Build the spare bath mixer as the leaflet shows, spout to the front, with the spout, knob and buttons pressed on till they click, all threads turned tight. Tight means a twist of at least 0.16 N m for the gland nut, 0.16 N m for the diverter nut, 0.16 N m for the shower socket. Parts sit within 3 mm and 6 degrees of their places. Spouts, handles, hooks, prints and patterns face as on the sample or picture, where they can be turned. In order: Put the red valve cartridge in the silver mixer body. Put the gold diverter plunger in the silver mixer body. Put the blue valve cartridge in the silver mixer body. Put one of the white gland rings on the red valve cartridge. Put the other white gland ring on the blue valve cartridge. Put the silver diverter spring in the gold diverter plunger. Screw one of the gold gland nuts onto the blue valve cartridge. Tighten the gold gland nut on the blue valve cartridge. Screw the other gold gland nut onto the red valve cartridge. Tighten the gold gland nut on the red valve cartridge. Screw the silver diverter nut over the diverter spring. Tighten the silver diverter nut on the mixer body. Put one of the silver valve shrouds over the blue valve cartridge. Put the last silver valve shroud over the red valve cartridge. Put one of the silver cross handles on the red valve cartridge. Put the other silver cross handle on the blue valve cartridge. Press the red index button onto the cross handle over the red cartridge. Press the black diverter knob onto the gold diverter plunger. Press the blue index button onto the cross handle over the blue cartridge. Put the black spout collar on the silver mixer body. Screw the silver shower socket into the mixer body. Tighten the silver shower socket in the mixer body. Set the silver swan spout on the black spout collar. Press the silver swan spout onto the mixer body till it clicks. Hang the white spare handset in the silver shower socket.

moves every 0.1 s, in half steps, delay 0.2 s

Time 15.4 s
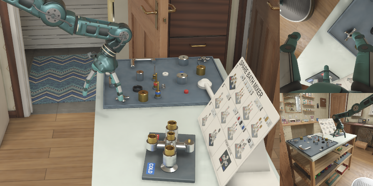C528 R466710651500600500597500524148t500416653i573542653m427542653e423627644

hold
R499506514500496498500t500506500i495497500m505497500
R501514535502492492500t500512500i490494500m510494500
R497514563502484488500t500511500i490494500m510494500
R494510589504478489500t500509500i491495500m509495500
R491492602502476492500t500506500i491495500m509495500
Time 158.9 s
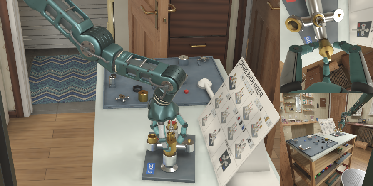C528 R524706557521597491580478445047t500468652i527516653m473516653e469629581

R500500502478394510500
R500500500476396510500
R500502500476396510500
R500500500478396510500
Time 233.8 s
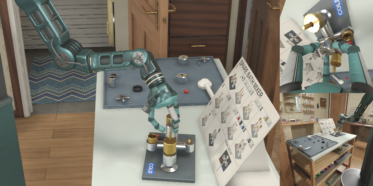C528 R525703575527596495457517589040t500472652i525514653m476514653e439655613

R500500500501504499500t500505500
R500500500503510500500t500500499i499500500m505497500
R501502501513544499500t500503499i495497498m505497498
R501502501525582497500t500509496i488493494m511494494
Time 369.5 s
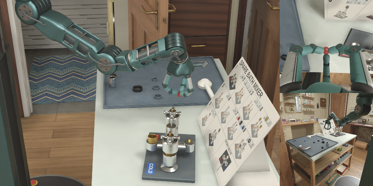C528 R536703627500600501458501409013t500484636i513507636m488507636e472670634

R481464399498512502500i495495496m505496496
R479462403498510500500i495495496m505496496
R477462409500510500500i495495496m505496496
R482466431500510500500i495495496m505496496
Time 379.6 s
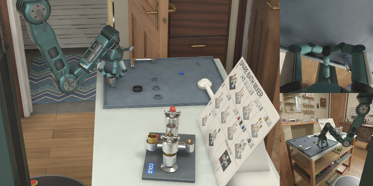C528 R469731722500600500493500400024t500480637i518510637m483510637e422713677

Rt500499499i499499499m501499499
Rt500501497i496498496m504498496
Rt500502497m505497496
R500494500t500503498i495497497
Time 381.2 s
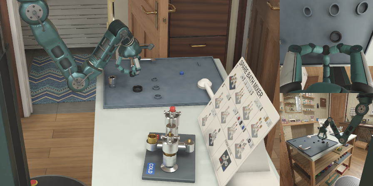C528 R494716697507600502447506416020t500481637i515509637m485509637e437708672

R555482410500532496500t500506496i493495495m508494495
R551480408500530496500i493495495m507494495
R549478406498530498500i494495495m507494494
R547476406498530498500i494495495m507494494
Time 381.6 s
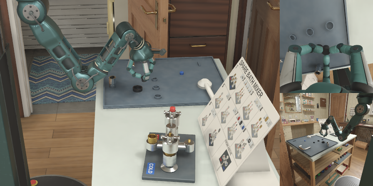C528 R506712678510600500428507430020t500481637i515509637m485509637e444705665

R543474407498530498500i494495495m507494494
R539472405498530498500i494495495m507494494
R537472403500530498500i494495495m507494494
R533472401500530500500i494495495m507494495
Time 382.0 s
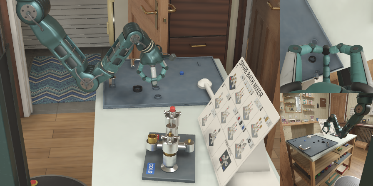C528 R516706657510599497415507448020t500481637i515509637m485509637e451700656

R531470401500528500500i494495495m507493495
R527468401500528500500i494494495m507493495
R523468401500528500500i494494495m507493494
R519468399500528500500i494494495m507493494
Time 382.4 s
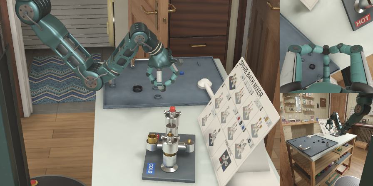C528 R522700636509600496406507468020t500481637i515509637m485509637e458692646

R515468397500526500500i494494495m507493494
R511468398500526502500i494494495m507493494
R509468398502526502500i494494495m507493494
R505470398502526502500i494494495m507493494
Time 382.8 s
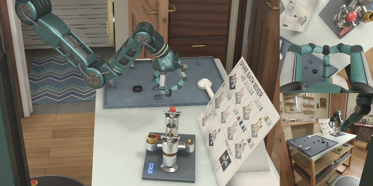C528 R526693613507600495401506488020t500481637i515509637m485509637e462683634

R501474396502524502500i494494495m507493494
R497478396502524502500i494494495m507493494
R495480398502524502500i494494495m507493494
R495480412502524504500i494494495m507493494
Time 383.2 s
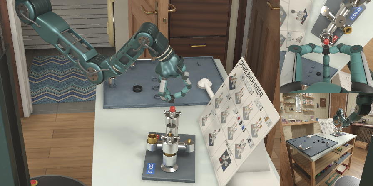C528 R526688591504600497400504506020t500481637i515509637m485509637e463672622

R498484432504524504500i494494495m507493494
R501492460504518504500t500507495i494494495m507493494
R501504482502510502500i495494495m507493494
R502510496i495494496m506493495
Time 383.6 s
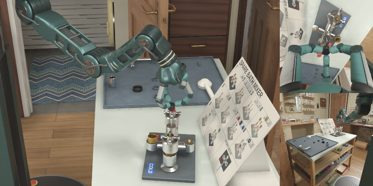C528 R525685576500600500403500523020t500481637i515509637m485509637e464662615

R500510502498502500500t500506496i495494496m506493495
R500504502i495494496m506493495
Ri495494496m506493495
R500500500t500507496i495494496m506493495
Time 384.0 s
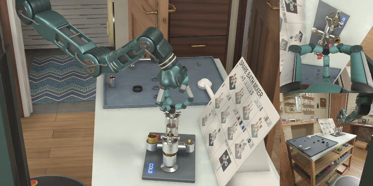C528 R525686575500600500403500525020t500481637i515509637m485509637e464663615

Ri495494496m506493495
Ri495494496m506493495
R500506500498500500500i495494496m506493495
R498516502494500502500i495494496m506492495
R498524502492500502500i495494496m506492495
R500524502i495494496m506492495
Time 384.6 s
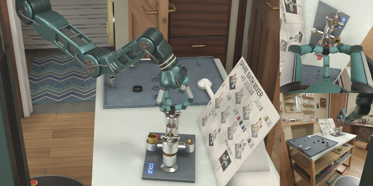C528 R525688575499600498403500525020t500481637i515509637m485509637e464664616

R502520500i495494496m506492495
R500518500i495494496m506492495
R500514500i495494496m506492495
Ri495494496m506492495
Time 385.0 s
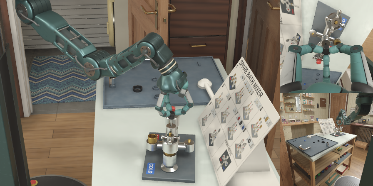C528 R525693575499600496403500525020t500481637i515509637m485509637e463667617

Ri495494496m506492495
Ri495494496m506492495
Ri496494496m506492495
Rt500511492i490490491m511488490
R500498500500502500500t500517487i483487484m518485482
R500506500t500518486i481486482m520484480
R500518500500500500500i481485482m520484480
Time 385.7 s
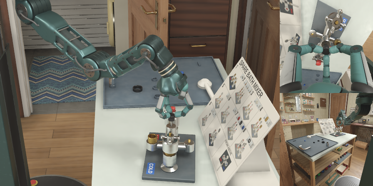C528 R525694575499600496403500525020t500481637i515509637m485509637e463668617

R500528502500498500500i481485482m520484480
R500532502i481485482m520484480
R498540500t500518487i481485482m520484481
R498544500i478487480m523487480
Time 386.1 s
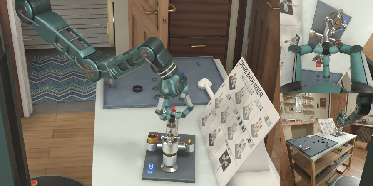C528 R526695575500600495403501525020t500481637i515509636m484509636e462669618

R498548500
R500548500
hold
R498548500t500518488i478487482m523487482
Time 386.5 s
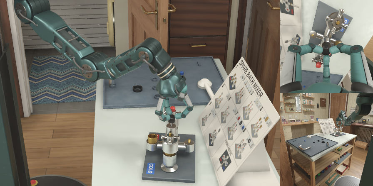C528 R526696575502600494403503525020t500480636i516509635m484509635e462670618

hold
hold
R498530500
R498514500
R500504498
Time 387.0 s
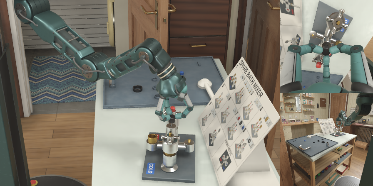C528 R525696576501600494403503525020t500480636i516509635m484509635e462670618

R498496498
R498494500
R498492502
hold
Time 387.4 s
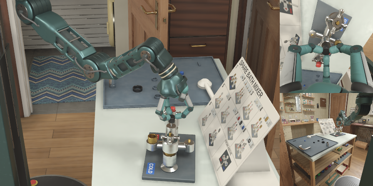C528 R526695575499600496403500525020t500481637i515509637m485509636e462669617

hold
Ri478487479m523487479
Rt500514490i482490485m518489485
R498496500t500505497i493496496m507496496
R500498500500502500500t500499500i501500500m499500500
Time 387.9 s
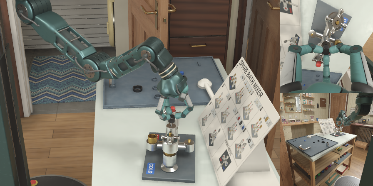C528 R526695575499600496403500525019t500481637i515509637m485509637e463669618

Rt500498500i501501500
R500500502500498500500t500497500i502501500m498501500
R498502502500498500500t500496500i505503500m496503500
R498500500500502500500t500496500i505503500m495503500
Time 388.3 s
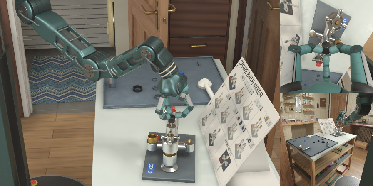C528 R526695575499600496403500525022t500479637i516509637m484509637e463668618

R500486500500500500500i504502499
R502470506500494502500
R511472522502490504500
R519484543502486504500
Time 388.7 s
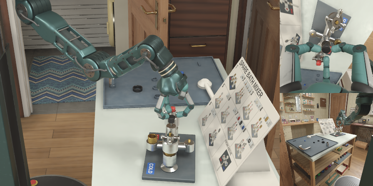C528 R525693576499600496403500525031t500475637i520512637m480512637e463668617

R532500567502484506500
R541508587502482506500
R543514595502484506500t500501499
R543518599504484504500
